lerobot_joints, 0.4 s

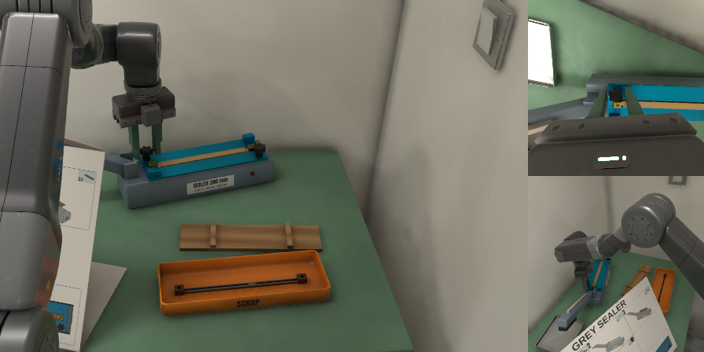R joints -24 63 49 0 68 151, 707 216 85, 0 0 -100, 80 -60 0, 32. Torso joints 470. Base. Camera -238 -389 780, 78 29 -56, 38 -92 5
{"j1.pos": -23.9, "j2.pos": 63.0, "j3.pos": 48.6, "j4.pos": 0.0, "j5.pos": 68.3, "j6.pos": 150.8, "grip.pos": 29, "t1.pos": 470.0, "forward.pos": 0.0, "left.pos": 0.0, "turn_left.pos": 0.0}

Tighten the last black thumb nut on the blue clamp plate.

{"j1.pos": -23.9, "j2.pos": 61.5, "j3.pos": 48.1, "j4.pos": 0.0, "j5.pos": 70.5, "j6.pos": 148.9, "grip.pos": 29, "t1.pos": 470.0, "forward.pos": 0.0, "left.pos": 0.0, "turn_left.pos": 0.0}
